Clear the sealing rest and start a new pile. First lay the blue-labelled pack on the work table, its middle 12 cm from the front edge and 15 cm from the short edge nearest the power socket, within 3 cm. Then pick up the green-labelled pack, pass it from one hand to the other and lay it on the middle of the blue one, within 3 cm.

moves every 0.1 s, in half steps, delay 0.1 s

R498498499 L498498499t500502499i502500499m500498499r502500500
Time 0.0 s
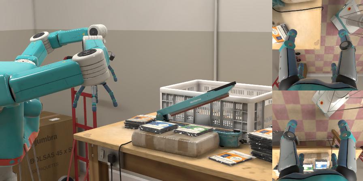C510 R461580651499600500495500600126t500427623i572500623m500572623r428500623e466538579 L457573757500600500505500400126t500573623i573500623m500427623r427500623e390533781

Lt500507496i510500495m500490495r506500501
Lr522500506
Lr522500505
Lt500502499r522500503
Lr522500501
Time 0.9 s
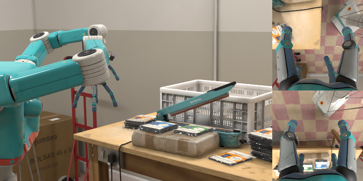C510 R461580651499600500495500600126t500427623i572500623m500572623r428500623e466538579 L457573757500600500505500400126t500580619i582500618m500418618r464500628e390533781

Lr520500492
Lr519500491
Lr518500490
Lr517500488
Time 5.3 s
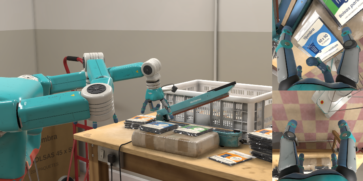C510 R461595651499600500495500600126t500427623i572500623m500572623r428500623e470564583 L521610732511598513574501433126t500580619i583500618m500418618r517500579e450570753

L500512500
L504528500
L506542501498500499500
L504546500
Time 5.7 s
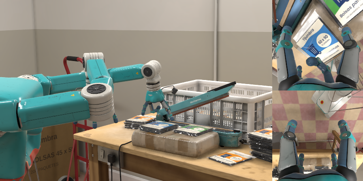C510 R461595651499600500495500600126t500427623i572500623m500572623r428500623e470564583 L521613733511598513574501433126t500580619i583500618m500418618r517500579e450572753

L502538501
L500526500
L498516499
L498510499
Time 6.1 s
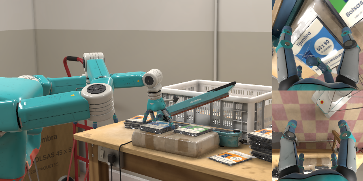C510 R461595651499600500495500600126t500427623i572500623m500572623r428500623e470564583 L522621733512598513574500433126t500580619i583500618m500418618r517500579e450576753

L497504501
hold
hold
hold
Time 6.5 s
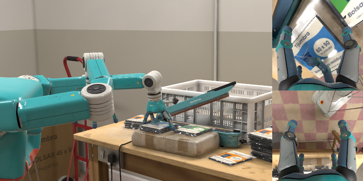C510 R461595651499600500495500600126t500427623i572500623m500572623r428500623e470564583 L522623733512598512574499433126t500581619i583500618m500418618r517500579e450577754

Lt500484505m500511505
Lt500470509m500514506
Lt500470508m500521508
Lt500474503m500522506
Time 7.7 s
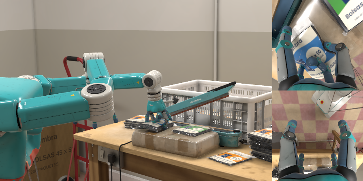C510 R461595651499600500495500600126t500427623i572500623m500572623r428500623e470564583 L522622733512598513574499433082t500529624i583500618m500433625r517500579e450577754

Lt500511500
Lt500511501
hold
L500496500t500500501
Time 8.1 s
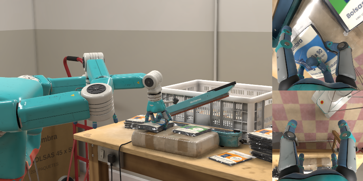C510 R461595651499600500495500600126t500427623i572500623m500572623r428500623e470564583 L522623733511598513574500433093t500539623i583500618m500433625r517500579e450577753

L500488500t500489500
L497472501t500483499
L492454507
L485452510m500519503
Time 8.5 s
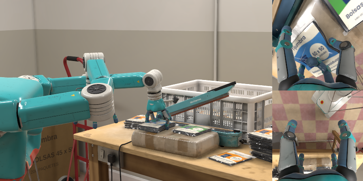C510 R461595651499600500495500600126t500427623i572500623m500572623r428500623e470564583 L522620733511599513574500433095t500545624i583500618m500436626r517500579e450576754

L484462512
L489476508
L494488503t500488498
hold
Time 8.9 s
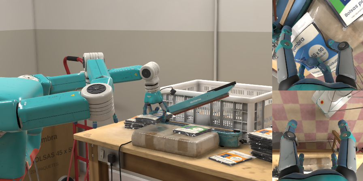C510 R461595651499600500495500600126t500427623i572500623m500572623r428500623e470564583 L520613735512598513574500433091t500541625i583500618m500436626r517500579e448572756

hold
L498496499
hold
hold
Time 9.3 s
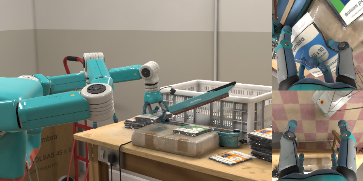C510 R461595651499600500495500600126t500427623i572500623m500572623r428500623e470564583 L519613735512599513574500433091t500541625i583500618m500436626r517500579e448572756

hold
hold
R497498501500480500500t500502500i499500500m500499500r501500500e498480495 L482496513
R497498501500456500500t500510500i490500500m500490500r510500500e497460489 L463496528
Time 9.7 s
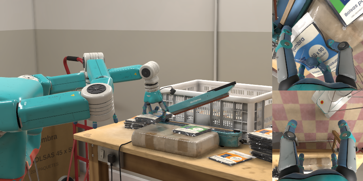C510 R461595651499600500495500600126t500427623i572500623m500572623r428500623e470564583 L519613735512599513574500433091t500541625i583500618m500436626r517500579e448572756

R497496501500434500500t500512500i488500500m500488500r512500500 L442496544
R498496499500420500500t500511500i489500500m500489500r511500500 L432496552
R500496500500414500500t500508499i490500499m500490499r510500499e493458487 L429496557
R498498499500412500500t500506500i489500500m500489500r511500500e492450489 L426496558
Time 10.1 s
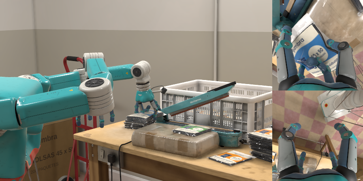C510 R461595651499600500458500591111t500438624i562500624m500562624r438500624e470560581 L511613742512598513574500433091t500541625i583500618m500436626r517500579e438571767

R496494498501412498500t500505500i489500500m500489500r511500500 L426496558
R498498499500410500500t500505500i488500500m500488500r512500500 L427502556
R500498500500410500500t500506500i489500500m500489500r511500500 L430510555
R497498501500412500500t500507500i489500500m500489500r511500500e498490495 L431518554
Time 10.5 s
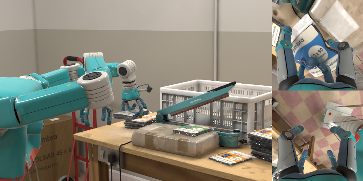C510 R461595651499600499408500538090t500446623i549500623m500549623r451500623e469555580 L493613756512598513574500433091t500541625i583500618m500436626r517500579e421568778

R498498499500410500500t500508500i495500500m500495500r505500500 L432530552500502500500
R498496499500412500500t500509500i495500500m500495500r505500500e500500500 L435540549
R498498499500412500500t500509500 L442550546
R498496499500412500500t500502500i491500499m500491499r509500499e502508501 L449556541
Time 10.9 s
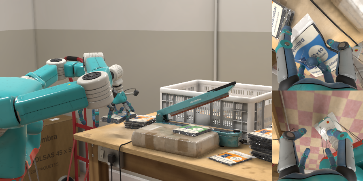C510 R461595651499600499404499473072t500455623i540500623m500540623r460500623e469555580 L478620768512598513573500432091t500541625i583500618m500436626r517500579e403562783

R497498501500420500500t500514497i475500493m500475493r525500493e497486496 L458556532
R497498501500434500500t500505499i494500499m500494499r506500499 L469550524
R498498499500448500500t500502500i506500501m500506501r494500501 L482544513
R500498500502462501500 L494534503
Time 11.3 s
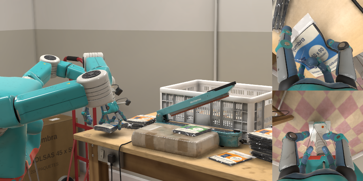C510 R461595651499600499435499424045t500466622i524500620m500524620r476500620e469554580 L469633775512598513573500432091t500541625i583500618m500436626r517500579e396560784

R500496500502474501500 L498524499
R498496499500484500500 L497514501
R498498499500492500500 L498504499
hold
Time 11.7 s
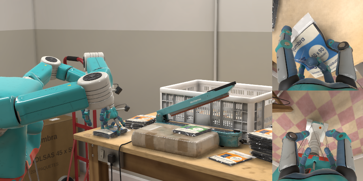C510 R461595651499600500453499412061t500462623i537500623m500537623r463500623e469555580 L469639776512598513573500432091t500541625i583500618m500436626r517500579e396562784

hold
hold
hold
hold
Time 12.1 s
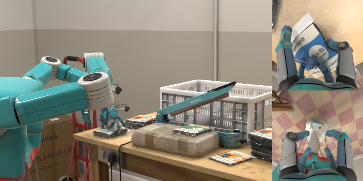C510 R461595651499600500454499411062t500462623i538500623m500538623r462500623e469556580 L469639775512598514573500432091t500541625i583500618m500436626r517500579e396562784

R497496501
R497494501
hold
hold
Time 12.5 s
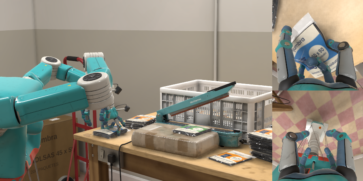C510 R461595651499600500454499411062t500462623i538500623m500538623r462500623e469555580 L469639775512598514573500432091t500541625i583500618m500436626r517500579e396562784

hold
Lt500520499m500491498
Lt500519500m500485495
Lt500526496m500484494
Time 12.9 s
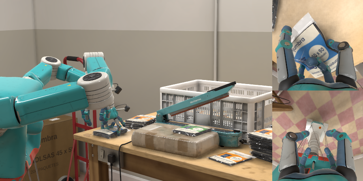C510 R461595651499600500454499411062t500462623i538500623m500538623r462500623e469555580 L469639775512598513573500432097t500544625i583500618m500434625r517500579e396562784

Lt500527491m500489494
Lt500522492m500494497
Lt500510497
Lt500502501m500499499
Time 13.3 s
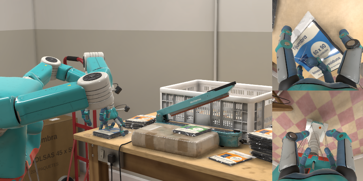C510 R461595651499600500454499411062t500462623i538500623m500538623r462500623e469555580 L469639775512598513573500432126t500578618i583500618m500417619r517500579e396562784

Lt500500502m500498498
Lt500503500
Lt500505498m500499499
Lt500503498
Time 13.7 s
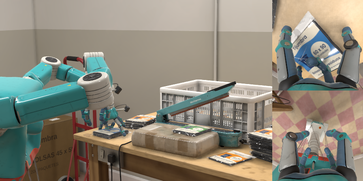C510 R461595651499600500454499411062t500462623i538500623m500538623r462500623e469555580 L469639775512598513573500432126t500580619i583500618m500416618r517500579e396562784

hold
R500498500501500498500 L498494499
R508502502504498493500 L500474500
R519508503508494486500 L504452497
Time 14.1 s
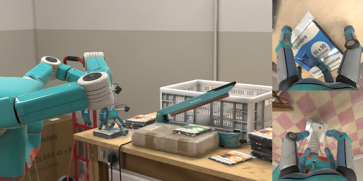C510 R461595651499600500454500411062t500462623i538500623m500538623r462500623e469555580 L469639775512598513573500432126t500584617i583500618m500416617r517500579e396562784

R531516505514490478500 L518432487503502499500
R542520506519490474500e504506471 L536424476505504496500
R544522507519488474500e506512467 L553428465506504494500
R544522507520488472500 L561438458506504492500
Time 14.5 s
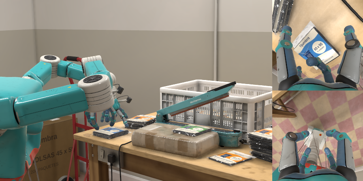C510 R468598652513599510460514409062t500462623i538500623m500538623r462500623e470557576 L473626773514598514572500431126t500584617i583500618m500416617r517500579e397560784

R544522510520488472500 L565450451507506490500
R545522508520488472500 L569458444507506490500
R544520507520488472500 L570464440507506490500
R544522507520488472500 L570468440507506490500
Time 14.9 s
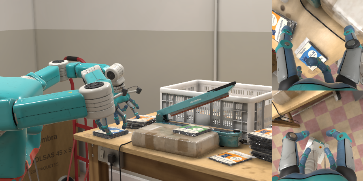C510 R477603655529593524472532410062t500462623i538500623m500538623r462500623e471561569 L485616764520596518570499428126t500584617i583500618m500416617r517500579e411566781

R543522509520488472500 L570472440510506490500
R543522509520488472500 L572478441510506490500
R543522509520488472500 L574484442508508489500
R544524507519488474500 L578490444509508487500
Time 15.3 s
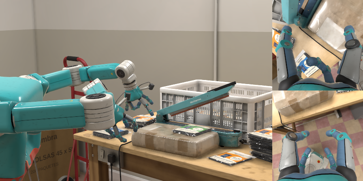C510 R489609657546578542491551415062t500462623i538500623m500538623r462500623e471569563 L504610749528593524566499425126t500584617i583500618m500416617r517500579e428570774

R544522507521488473500 L578496447509508487500
R544522507520488472500 L580502448509508487500
R544522507520488472500 L581504450511508488500
R544524510520488472500 L581506450511508488500
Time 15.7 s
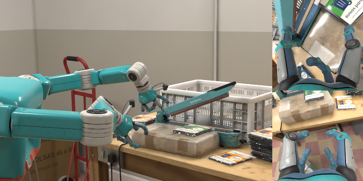C510 R498613659555563555507562422062t500462623i538500623m500538623r462500623e471579557 L519609739536589527562499422126t500584617i583500618m500416617r517500579e442573762

R545524508520490472500 L581506450509508487500
R544524510520488472500 L581506450509508487500
R545522508520488472500 L581508455508508489500
R544522507520490472500e481562497 L581512459507506490500
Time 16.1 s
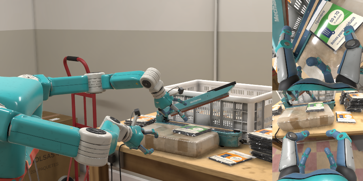C510 R510619662561539569530569435062t500462623i538500623m500538623r462500623e468592553 L540611727547583532557500418126t500584617i583500618m500416617r517500579e454575747

R535520507517490477500 L571516470504504493500
R526514507512492482500 L555516482
R520508504509494487500 L541512490
R514506503507496490500 L529506493
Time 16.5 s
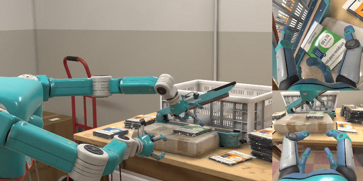C510 R518623664561519577546570446062t500462623i538500623m500538623r462500623e464604554 L556615721551579533554500416126t500584617i583500618m500416617r517500579e462576730

L513502498
hold
hold
hold
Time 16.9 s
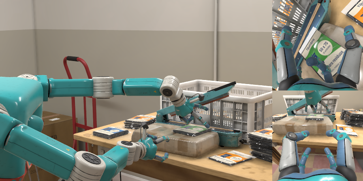C510 R520624664560514579550570449062t500462623i538500623m500538623r462500623e462609555 L560616720551579533554500416126t500584617i583500618m500416617r517500579e463576723

Lt500491505i495500503m500505503
Lt500470510i490500505m500509504
Lt500464510m500518508
Lt500470506m500521508
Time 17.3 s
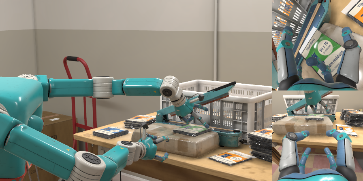C510 R520624664560514579550570449062t500462623i538500623m500538623r462500623e462609555 L560616720551579533554500416126t500580619i581500619m500417618r517500579e463576724

Lt500479500m500522507
Lt500484497m500522505
Lt500487496m500521503
Lm500516501
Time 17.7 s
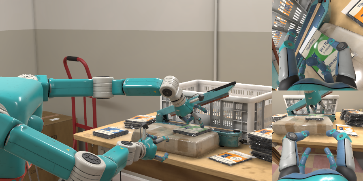C510 R520624664560514579550570449062t500462623i538500623m500538623r462500623e462609555 L560616720551579533554500416085t500541626i573500623m500443628r517500579e463576724

Lm500512499
Lm500509499
Lm500507498
Lm500507498
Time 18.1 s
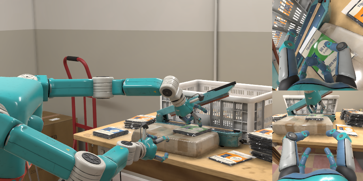C510 R520624664560514579550570449062t500462623i538500623m500538623r462500623e462609555 L560616720551579533554500416061t500533623i573500623m500459628r517500579e463576724

L498498499m500506497
L495508502501502498500m500506497
L491518504m500506497
L493518505
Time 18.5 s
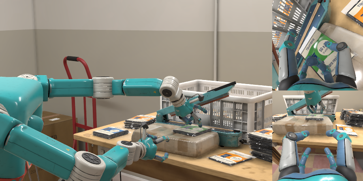C510 R520624664560514579550570449062t500462623i538500623m500538623r462500623e462609555 L560617720552579533553500415052t500533623i573500623m500468625r517500579e463577725

L495512502
hold
L498502499
R500498500 L495500493
